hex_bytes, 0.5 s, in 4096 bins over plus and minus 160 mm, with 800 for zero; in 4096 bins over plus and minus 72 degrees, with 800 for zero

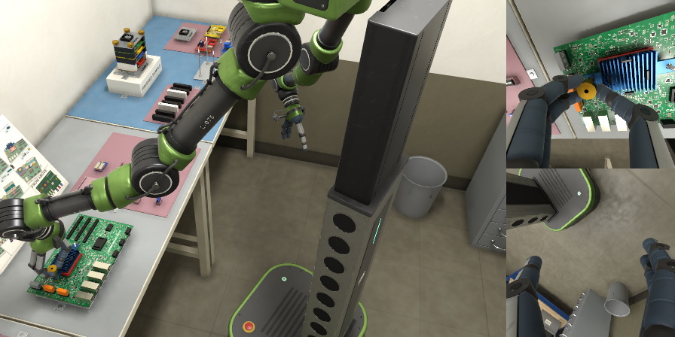R 191 1200 1394, 11 95 -29, -43 31 85, 126, tips 0 -75 146, 12 74 147, -12 74 147. L -504 1060 704, -10 98 -14, 55 17 81, 12, tips 0 13 144, 12 -17 145, -12 -16 146. Base. Camera 2000, 1 70 72, 100 -2 0

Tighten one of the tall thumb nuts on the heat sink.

8008008008008008000008008008008008008008008008007CF7E080B80A920E88FFF800800800800800800800800800800800800
